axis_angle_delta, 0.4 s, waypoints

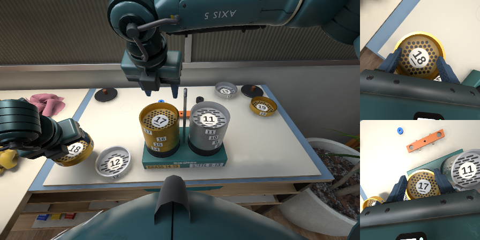R 435 34 239, 38 -7 -92, -17 -99 1, 60. L 367 302 107, 39 19 -90, 48 -88 2, 78. Base. Head -2 47. Camera 109 -2 481, 68 -2 -73, -3 -100 0

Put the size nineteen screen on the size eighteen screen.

right position: 6.4 -6.7 -1.4; rotation: 0.04 -0.31 0.95 2.0
left position: 1.1 -6.5 7.0; rotation: 0.03 -0.02 -1.00 12.5; gripper: 8.1
base: 0.0 0.0 0.0
head: 0.1 0.0
